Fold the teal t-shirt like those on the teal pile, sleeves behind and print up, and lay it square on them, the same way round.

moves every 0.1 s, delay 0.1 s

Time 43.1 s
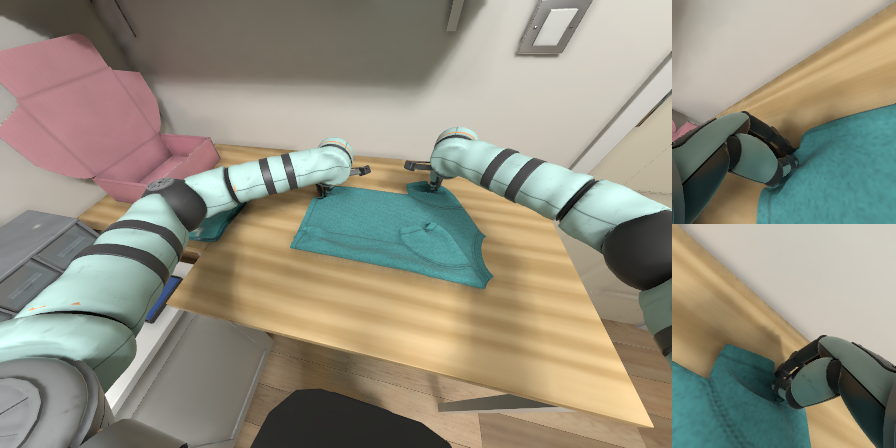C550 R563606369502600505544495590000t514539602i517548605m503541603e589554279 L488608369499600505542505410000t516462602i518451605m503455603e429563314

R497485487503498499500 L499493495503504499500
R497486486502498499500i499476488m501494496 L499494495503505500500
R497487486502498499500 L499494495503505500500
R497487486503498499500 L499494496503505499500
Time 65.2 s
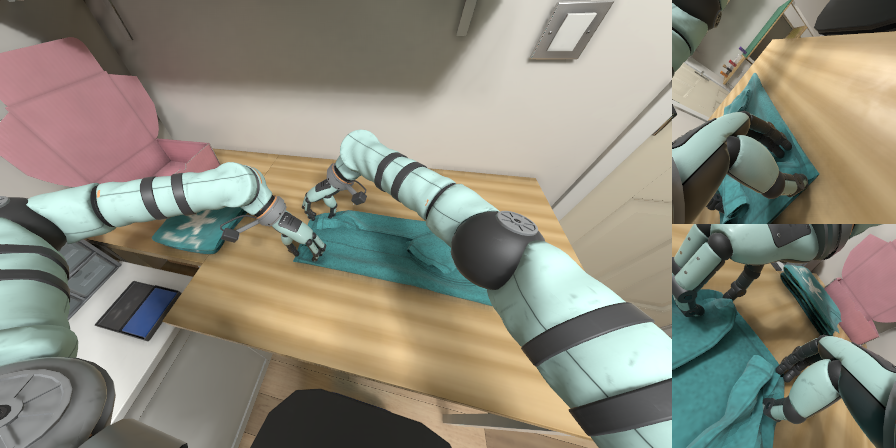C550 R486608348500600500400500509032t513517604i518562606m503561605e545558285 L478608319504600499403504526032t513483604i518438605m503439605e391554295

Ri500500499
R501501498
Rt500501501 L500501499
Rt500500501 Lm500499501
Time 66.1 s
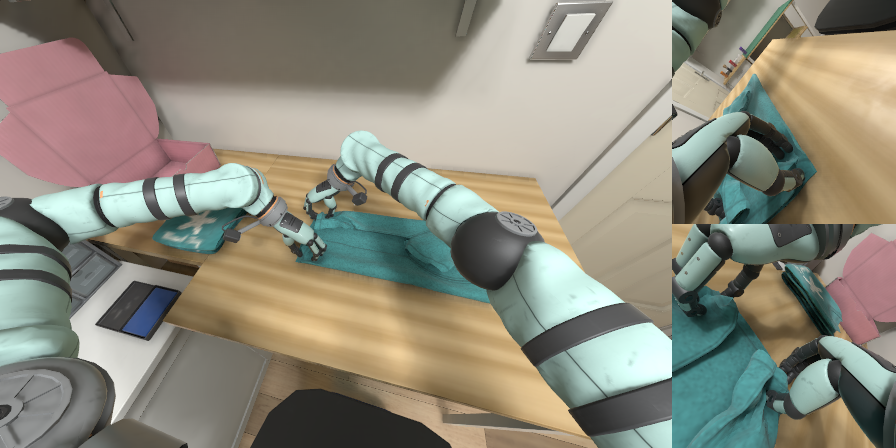C550 R487609348501600500400501509002t514536600i517549602m503552603e546559285 L479608318504600499403504526003t514464599i517451602m503445603e391554295

R503500497t502513495i500489497m501494499 L503500498t502485493i500512496
R504501497t501514494i500488496m500494499 L503500498t502485493i500513495m500506499
R504501498t501512496i499489497 L503501498t502487494i500513495m500504500
R504502498t501514494i499487496m500493498 L503501499t502484492i499515494m500505500
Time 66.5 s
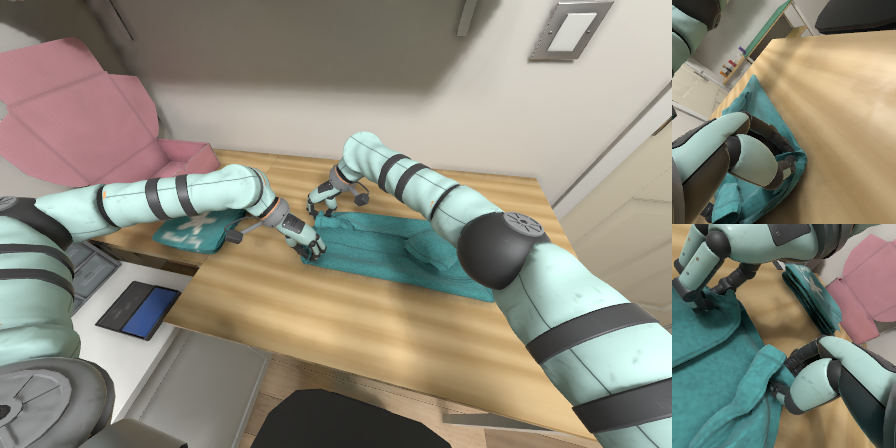C550 R488609348500600500400500509001t515536601i518549603m503550604e548559286 L480609318503600499403504526000t515462600i518450603m504452602e392555296

R505502498t501512495i499488496 L503501499t501485494i499515495
R505502498t501517492i499485494m501492497 L503502499t502481490i499518493m500505499
R505502498 L503503499i499519492m500505499
Rt502522488i500481492m500491496 Lt502478488i498520491m500506499
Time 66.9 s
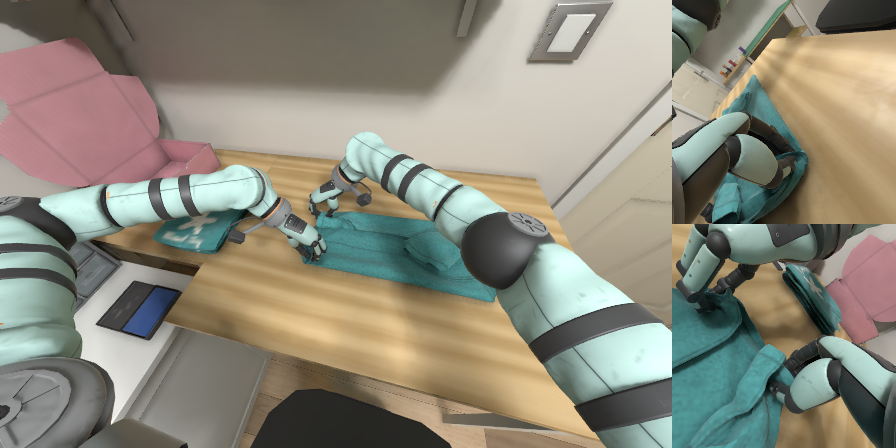C550 R489609348500600500400500509001t514536601i516549604m504549604e550559286 L481609318504600499403504526000t516462601i520451604m504454602e393555297

Rt503524487i500480491m500490496 L501502499t501477487m500505499
Li499521490
Rt503525486i501479490m501490495 Lt503476486i499522490m500505498
hold
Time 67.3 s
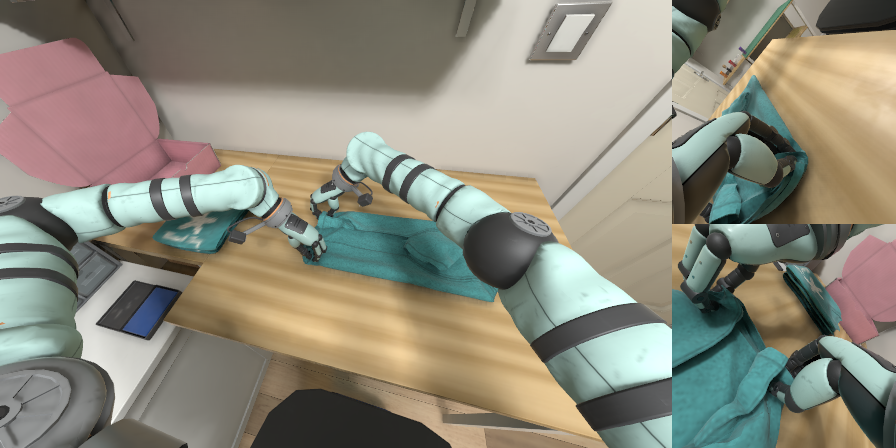C550 R489609348500600500400500509000t515536602i518548604m503547604e550559286 L481609318504600499403504526000t514462601i517451605m504456602e393555297

Rt502525485 Lt503476486
Lm501505498
R502502500 Li499523489
Ri500479490
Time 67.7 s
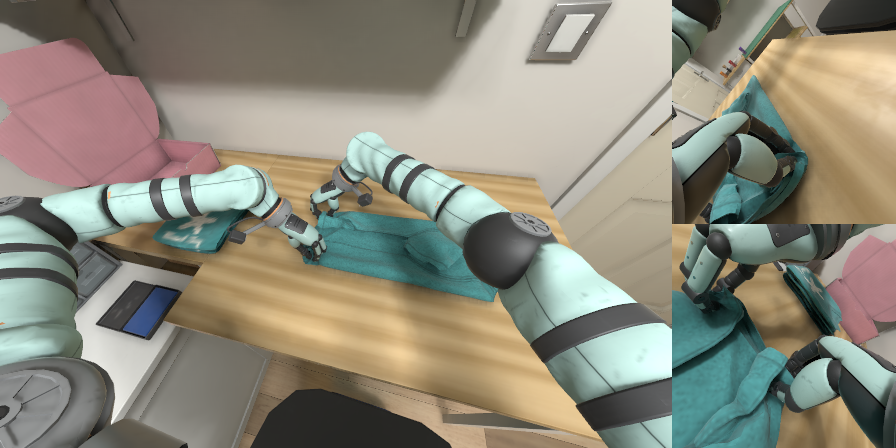C550 R489609348500600500400500509000t514536602i517548604m504547604e549559286 L481609318504600499403504526000t514462601i517451605m504457602e393555297

hold
Lt502475485m500506498
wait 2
R504496499 L503497499t502474485
R507490498 L505491498500500502500
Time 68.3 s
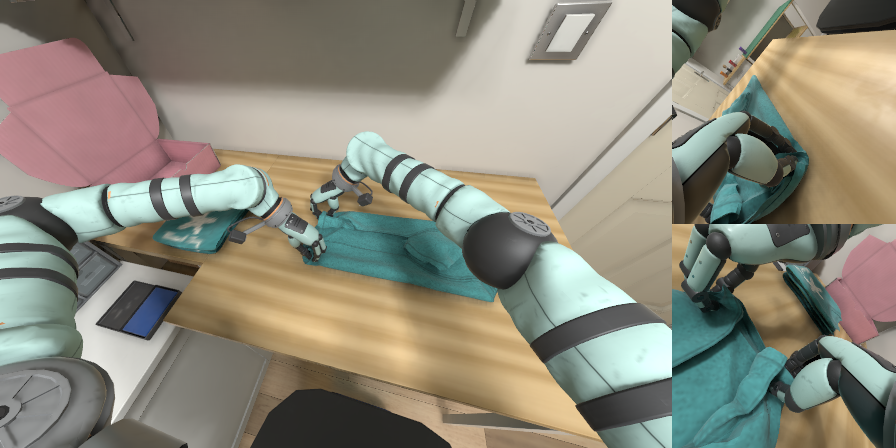C550 R489608348500600500400500509000t514536602i517548604m504547604e550559286 L482608318503600499403504526000t515462602i519451605m504458602e393555297

R509486497500500501500t503526485m500490495 L507487497501500502500
R509484495i499478489 L509484496t502474484i497524488m500506497
R509483494501500501500 L510483495501500502500
R510483495t503527485m502491496 L510484495
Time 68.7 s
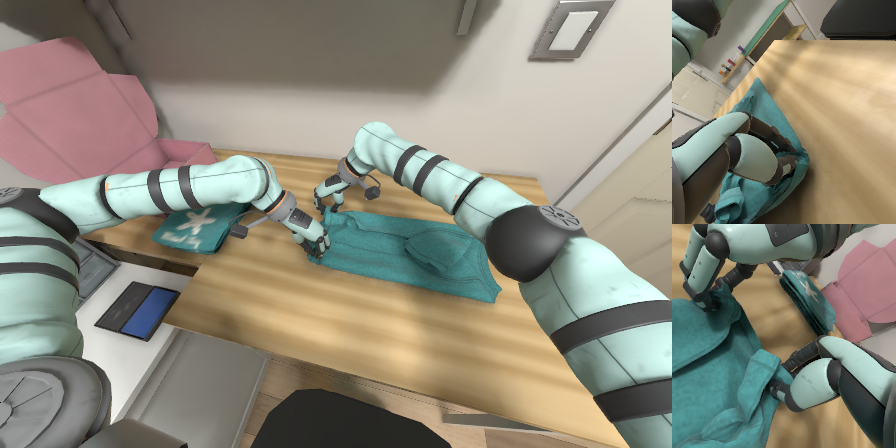C550 R493601346499600501400499509000t515536602i518548605m502545603e558557286 L485601317500600500403500526000t515462602i519451605m504459602e395552299

R512484496500500502500 L511484496500500502500
R513484496500501502500i498478489m501491496 L512484496500500502500
R514484495500501502500t502527484 L513483496501500502500
R514483495500500502500 L514483496501500503500
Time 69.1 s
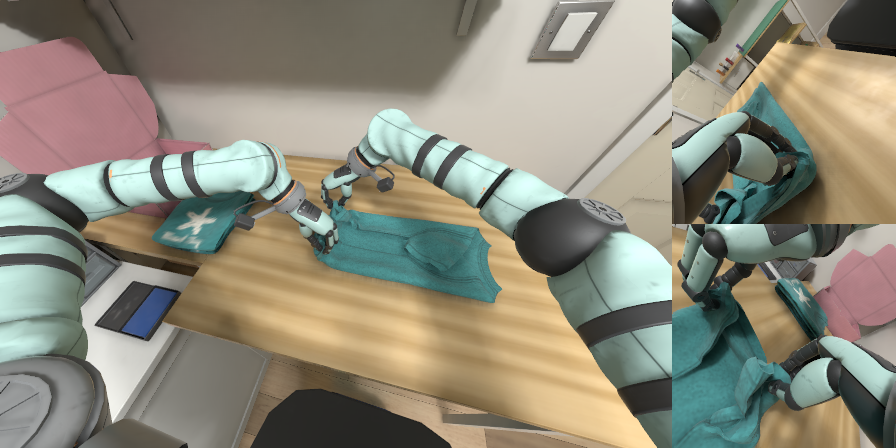C550 R498595345497600502401497510000t515536602i518548605m503544604e566555286 L490595315497600501403497526000t515462602i519451605m504459602e400549302

R514482494500500502500i498477488 L515483495501501503500
R515482494500500502500 L515482495501500503500
R516483495500500502500 L516483495501500503500
R517484495500501502500t502528484 L517483495501500503500
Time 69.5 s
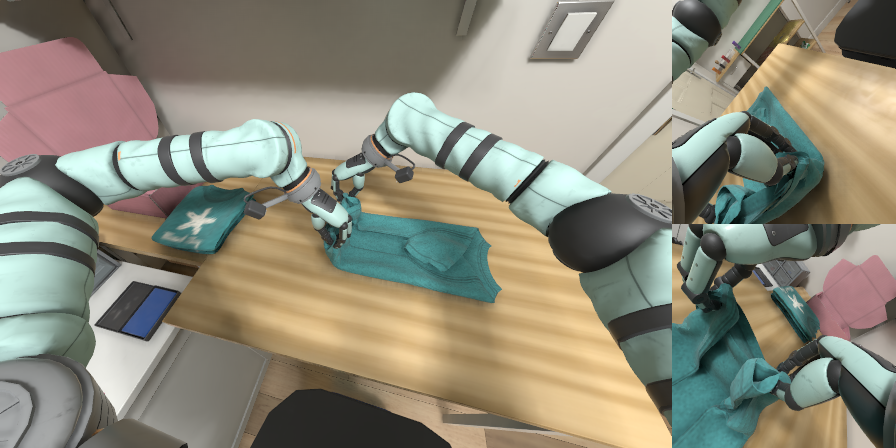C550 R504588344494600502401494510000t515536602i519548605m502543603e574552285 L496588314492600502404492526000t515462602i519451605m504459602e407545307

R517484494500501502500i497477488e517493496 L517483494501500503500
R518484494500500503500m502493496 L518484494501500503500
R518484494500500503500i497476488 L518485494501500503500
R518485494500501502500m501492496 L518485494501500503500
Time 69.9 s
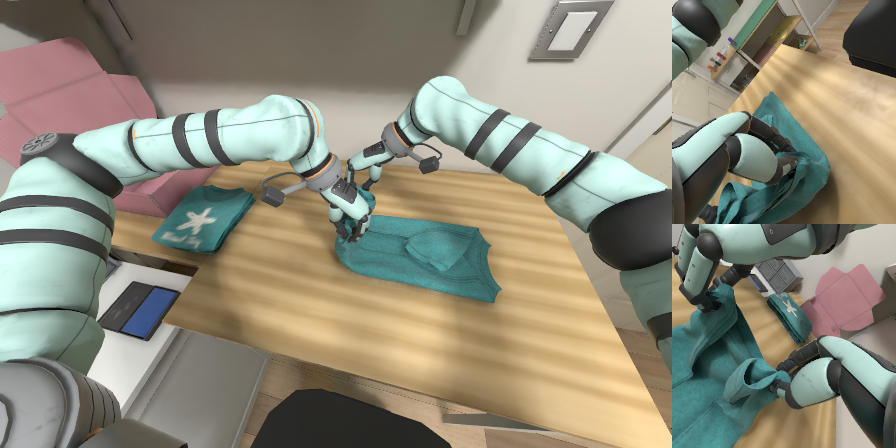C550 R513580341490599503401489511000t515537603i519548605m505543603e583549282 L504580312487599503404486526000t515462602i519451605m504459602e415540311

R519487494500501502500 L519486494501500503500
R519488494500500503500t503528483 L519488494501500504500
R519489494501500503500i497475488 L519489493501500504500
R520490494501501502500 L519490494501500503500
